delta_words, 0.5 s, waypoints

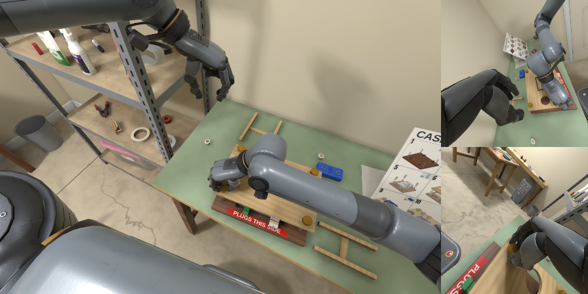R 11 566 266, 2 100 -2, -97 2 23, 16, tips 15 30 123, 25 63 124, 6 62 123, -13 41 62. L -26 296 381, 0 100 0, -100 0 0, 32, tips 17 -22 123, 26 -71 125, 6 -71 125, -13 -40 66. Base. Camera 1494, 0 80 60, 100 0 0

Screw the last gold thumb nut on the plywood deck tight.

R left 1 away 1 tipaway 1 cw 31 close 15t507524491i499488496m500493497r500500497 L right 0 open 1t500501500i500500500m500500500r500500500 B500500500
